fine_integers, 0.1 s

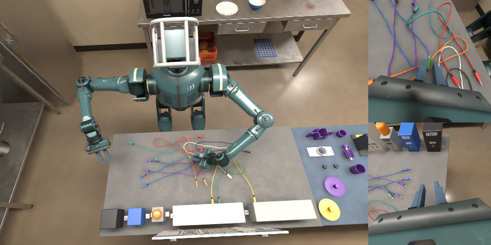R 412 -412 176, 61 19 -77, 29 -96 0, 23. L 386 70 41, -28 -66 -69, -92 40 0, 16. Base. Camera 704 16 1159, -45 0 -89, 5 100 -2
41220,-41236,17579,-28287,-4204,-10230,2251,38571,6972,4054,13206,-20169,5682,1551,0,0,0

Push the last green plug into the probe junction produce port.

41227,-41230,17576,-28285,-4206,-10231,2251,38471,6576,2451,13140,-20175,5733,1551,-2,2,1
